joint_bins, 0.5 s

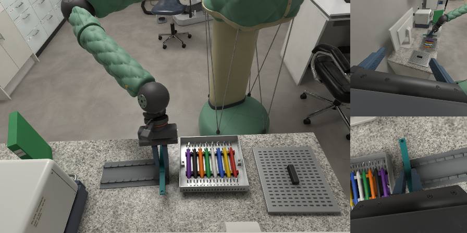R joints -35 78 19 118 51 -58 -134, 610 -635 55, 48 -12 -87, -25 -97 0, 14. L joints 54 26 -23 102 96 -79 131, 809 67 444, 10 -92 -37, -95 2 -31, 110. Torso joints 695. Base. Camera 955 -644 643, -65 13 -75, 28 96 -8

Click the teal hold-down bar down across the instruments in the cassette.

151 149 101 138 114 102 212 0 128 128 128 128 128 128 128 255 128 128 128 128
